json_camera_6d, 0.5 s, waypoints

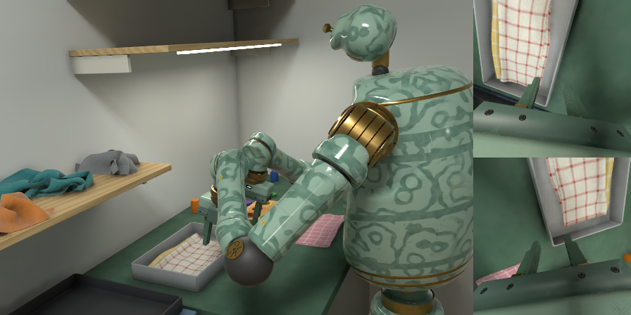R 26 172 1328, -16 93 34, -88 -29 36, 44. L -51 216 1176, -16 93 34, 89 29 -36, 44. Base. Camera 579, -5 -97 -24
{"right": {"position": [0.026, 0.172, 1.328], "rotation": [-0.436, 0.239, -0.867, -0.885, -0.290, 0.365], "gripper": 0.044}, "left": {"position": [-0.051, 0.216, 1.176], "rotation": [0.434, -0.238, 0.869, 0.886, 0.288, -0.363], "gripper": 0.044}, "base": [0.000, 0.000, 0.000]}

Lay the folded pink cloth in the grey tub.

{"right": {"position": [0.064, 0.174, 1.317], "rotation": [-0.437, 0.238, -0.867, -0.885, -0.289, 0.366], "gripper": 0.044}, "left": {"position": [-0.011, 0.215, 1.170], "rotation": [0.434, -0.239, 0.869, 0.886, 0.288, -0.364], "gripper": 0.044}, "base": [0.000, 0.001, 0.000]}
